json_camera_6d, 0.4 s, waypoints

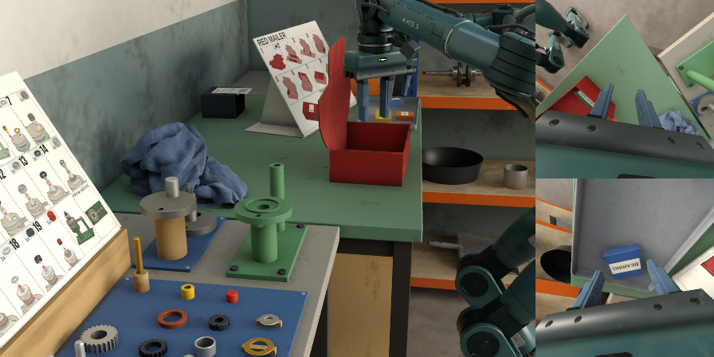R 402 -275 2110, -5 85 52, -93 15 -32, 70. L 205 -127 1270, 3 94 35, -91 17 -38, 37. Base. Camera 523, -3 -94 -34
{"right": {"position": [0.402, -0.275, 2.110], "rotation": [0.352, 0.503, -0.789, -0.935, 0.147, -0.324], "gripper": 0.070}, "left": {"position": [0.205, -0.127, 1.270], "rotation": [0.420, 0.303, -0.855, -0.907, 0.175, -0.383], "gripper": 0.037}, "base": [0.000, 0.000, 0.000]}

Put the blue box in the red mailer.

{"right": {"position": [0.403, -0.253, 2.117], "rotation": [0.353, 0.504, -0.789, -0.934, 0.145, -0.325], "gripper": 0.070}, "left": {"position": [0.205, -0.126, 1.270], "rotation": [0.420, 0.304, -0.855, -0.907, 0.175, -0.383], "gripper": 0.037}, "base": [0.000, 0.000, 0.000]}
